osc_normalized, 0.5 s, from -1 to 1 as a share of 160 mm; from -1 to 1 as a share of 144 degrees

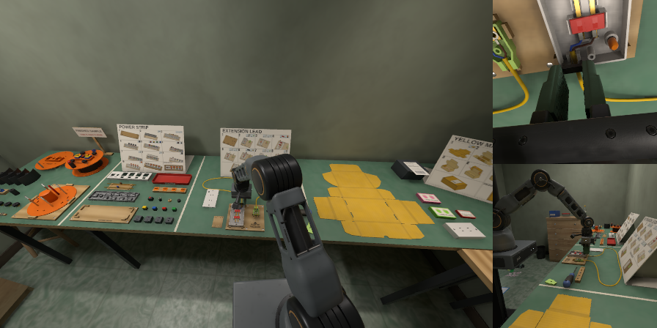R 537 155 51, 0 0 -100, 12 99 0, 19. Base. Camera 24 162 745, 75 -4 -65, -6 -100 0

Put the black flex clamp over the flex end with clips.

[0.001, 0.000, -0.055, 0.000, 0.000, 0.002, 0.39, 0.000, 0.000, 0.000]
